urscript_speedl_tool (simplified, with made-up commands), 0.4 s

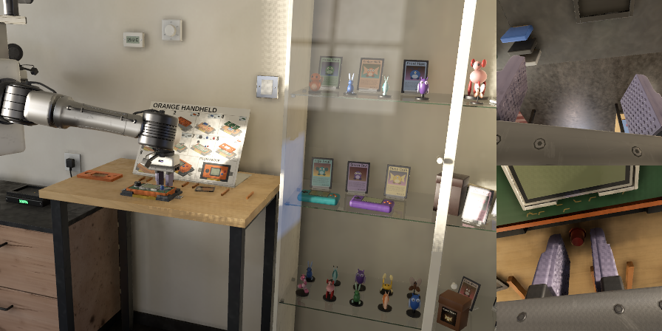R -278 508 1705, 0 100 0, -95 0 31, 24. L -948 265 2092, 0 100 0, 81 0 -58, 94. Base. Camera 527, 1 25 97, 100 -3 0

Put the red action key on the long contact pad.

right: speedl(in_tool([0.001, 0.001, 0.004, 0.01, -0.02, 0.00]), a=5)
right: rq_move(230)
left: speedl(in_tool([0.000, 0.000, 0.000, 0.00, 0.00, 0.00]), a=5)
left: rq_move(0)
set_base([0.000, 0.000, 0.000])
